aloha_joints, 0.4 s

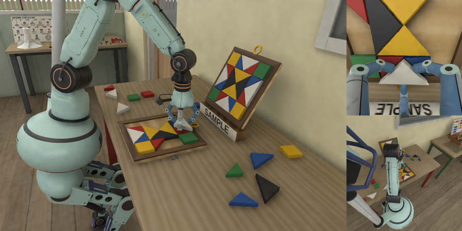R joints 39 15 113 10 44 -106, 321 -274 851, 0 0 -100, 51 86 0, 41, tips 0 -30 133, 24 13 132, -25 14 132. Torso joints 155. Base. Camera -36 -1009 1323, 36 81 -47, 92 -39 2
[0.688, 0.263, 1.969, 0.175, 0.761, -1.847, 0.29, 0.000, -0.030, 0.133, 0.024, 0.013, 0.132, -0.025, 0.014, 0.132, 0.155, 0.000, 0.000, 0.000]

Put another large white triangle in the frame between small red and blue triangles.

[0.692, 0.262, 1.982, 0.179, 0.749, -1.855, 0.18, 0.000, -0.025, 0.131, 0.016, 0.011, 0.129, -0.017, 0.010, 0.128, 0.155, 0.000, 0.000, 0.000]
